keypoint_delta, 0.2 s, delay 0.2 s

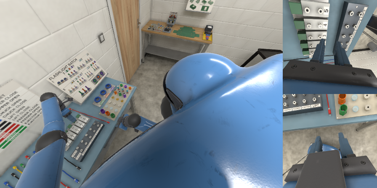R -161 698 212, -54 82 19, 33 0 94, 45. L -528 706 241, 18 95 -27, 86 -28 -42, 27. Base. Head -46 56. Camera 1732, 0 83 56, 100 0 0

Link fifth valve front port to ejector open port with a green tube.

R500500499 L474519461505498500500497490 B500500500
